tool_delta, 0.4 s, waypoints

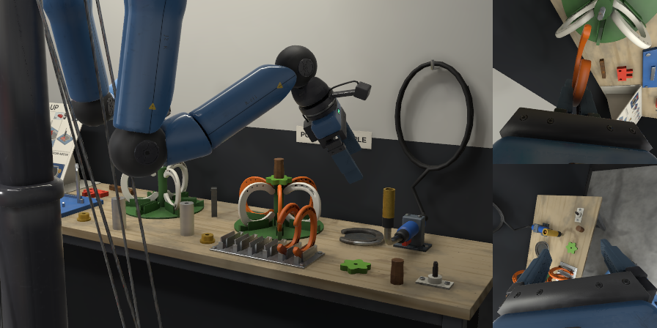R 202 274 1312, 51 83 24, -11 34 -94, 94. L -270 327 2038, 1 83 56, -94 20 -29, 13. Base. Camera 544, 0 21 98, 100 1 0

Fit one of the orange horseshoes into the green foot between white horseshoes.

R500501500 L525529557475502494487 B500500500
